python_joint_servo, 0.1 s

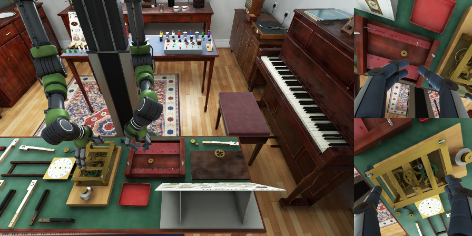R joints -24 21 64 29 -113 47, 487 12 940, 2 1 -100, 95 -33 1, 126, tips 0 -75 145, 12 74 147, -12 74 146. L joints 12 1 95 40 -95 92, 475 230 961, 0 0 -100, 18 -98 0, 19, tips 0 19 146, 12 -18 146, -12 -17 146. Torso joints 817. Base. Camera 980 401 1655, -71 0 -71, 1 100 -1
right.servo_j([-0.415, 0.375, 1.118, 0.500, -1.975, 0.826])
right.gripper.move(0.126)
right.move_thumb(0.000, -0.075, 0.145)
right.move_index(0.012, 0.074, 0.147)
right.move_middle(-0.012, 0.074, 0.146)
left.servo_j([0.201, 0.012, 1.658, 0.698, -1.657, 1.613])
left.gripper.move(0.019)
left.move_thumb(0.000, 0.019, 0.146)
left.move_index(0.012, -0.018, 0.146)
left.move_middle(-0.012, -0.017, 0.146)
torso.move(0.817)
base.move(0.000, 0.000, 0.000)

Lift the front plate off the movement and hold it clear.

right.servo_j([-0.416, 0.387, 1.092, 0.497, -1.974, 0.828])
left.gripper.move(0.018)
left.move_thumb(0.000, 0.018, 0.146)
